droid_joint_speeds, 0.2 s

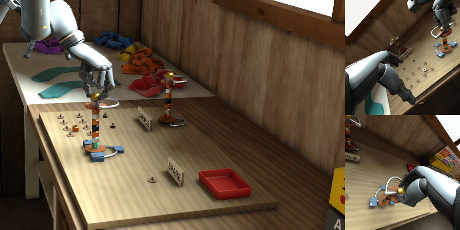R joints 135 27 -115 110 99 -69 132, 517 52 192, -1 -1 -100, 83 -56 -1, 18, tips 17 30 123, 25 65 124, 6 64 124, -13 40 62. L joints 14 39 16 144 52 -115 23, 441 301 240, -1 0 -100, -99 16 1, 96, tips 17 13 122, 29 -106 123, 6 -107 125, -18 -107 121. Torso joints 672. Base. Camera 116 -1359 630, 39 87 -32, 92 -39 7

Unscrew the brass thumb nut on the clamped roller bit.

[0.02, 0.67, -0.30, 0.72, -1.21, 1.11, -1.06, 0.97, 0.000, 0.000, 0.000, 0.000, 0.000, 0.000, 0.000, 0.000, 0.000, 0.000, 0.000, -0.007, 0.00, 0.00, 0.01, 0.01, 0.01, -0.01, 0.01, 0.00, 0.000, 0.000, 0.000, 0.000, 0.000, 0.000, 0.000, 0.000, 0.000, 0.000, 0.000, 0.000, -0.002, 0.000, 0.000, 0.00]
